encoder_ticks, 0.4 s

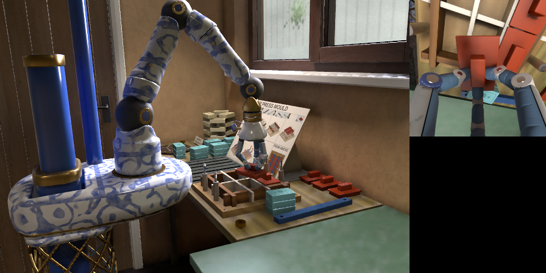R joints -29 27 -40 125 29 37 -19, 429 -37 118, 1 0 -100, 98 -22 1, 20, tips 0 -18 146, 16 9 146, -15 9 145. Torso joints 543. Base. Camera -98 -1037 468, 33 92 -21, 94 -35 -4
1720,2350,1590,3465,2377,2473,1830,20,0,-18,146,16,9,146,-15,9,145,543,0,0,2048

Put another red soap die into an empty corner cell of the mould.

1631,2295,1541,3593,2385,2406,1988,5,0,-7,141,2,-2,137,-4,2,139,543,0,0,2048
